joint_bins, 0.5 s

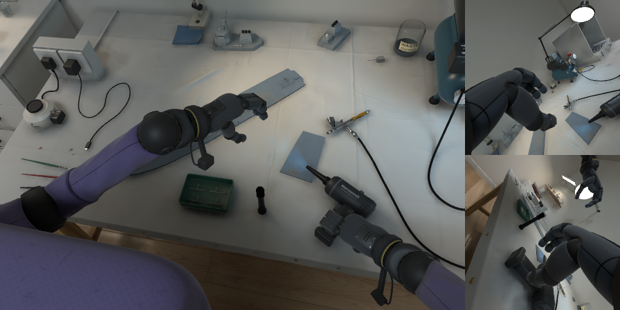R joints 90 77 -132 94 -153 -30 -161, 444 -390 84, 46 20 -86, 37 84 40, 53, tips 17 6 106, 26 75 107, 7 75 107. L joints 56 -10 -52 83 12 -58 32, 553 -178 284, 32 -37 -87, -73 49 -48, 44, tips 16 -10 105, 26 -70 106, 7 -70 106. Torso joints 345. Camera 92 -313 896, 52 21 -83, 22 -97 -11

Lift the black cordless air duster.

87 97 154 88 148 115 115 163 128 128 128 128 128 128 128 128 128 141 142 95 102 136 164 157 137 128 128 128 128 128 128 128 128 128 128
